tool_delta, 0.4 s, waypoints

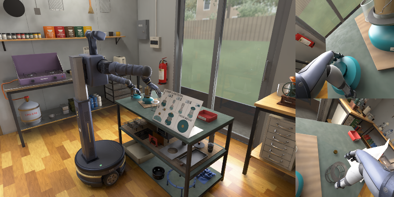R 65 614 1756, 1 100 1, 94 -1 -33, 91, tips 15 -5 125, 21 99 125, 4 102 126, -13 101 122, -28 101 104. L -143 739 2056, 0 100 0, -78 0 -63, 96, tips 15 21 118, 21 -109 123, 4 -110 124, -12 -107 121, -28 -103 103. Base. Camera 1503, 0 35 94, 100 1 0

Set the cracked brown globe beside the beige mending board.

R553445441499541504502t500498499i500502500m500499500r500500500l500500500 L500499499t498494502i498503501m501506501r501503501 B500500500
